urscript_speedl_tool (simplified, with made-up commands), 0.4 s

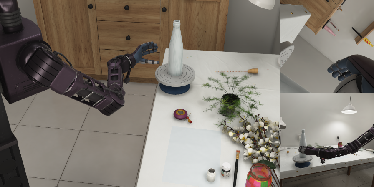R 47 898 1516, 100 3 3, -3 -8 100, 81, tips 13 -11 103, 18 90 104, 4 90 105, -10 90 102, -23 88 85. Camera 1809, -1 59 81, 100 2 0

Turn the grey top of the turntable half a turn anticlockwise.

speedl(in_tool([0.021, 0.010, -0.069, -0.01, 0.91, 0.45]), a=5)
rq_move(0)
set_thumb([0.000, 0.000, 0.000])
set_index([0.000, 0.000, 0.000])
set_middle([0.000, 0.000, 0.000])
set_ring([0.000, 0.000, 0.000])
set_little([0.000, 0.000, 0.000])
